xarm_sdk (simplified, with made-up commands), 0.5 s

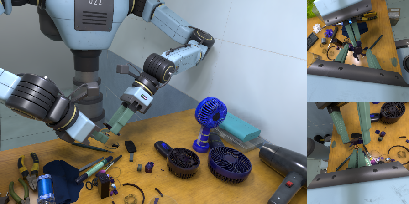R 450 -101 76, -12 69 -71, 98 17 1, 3. L 445 -68 98, 12 -70 -71, -91 20 -35, 53. Camera 885 -271 405, -73 54 -42, 55 83 12
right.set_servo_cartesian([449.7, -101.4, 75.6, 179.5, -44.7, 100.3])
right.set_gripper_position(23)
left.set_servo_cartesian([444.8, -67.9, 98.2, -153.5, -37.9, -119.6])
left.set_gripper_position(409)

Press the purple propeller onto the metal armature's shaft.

right.set_servo_cartesian([448.7, -95.9, 81.5, 179.5, -46.5, 100.3])
right.set_gripper_position(3)
left.set_servo_cartesian([445.7, -74.9, 92.4, -153.5, -37.9, -119.5])
left.set_gripper_position(335)
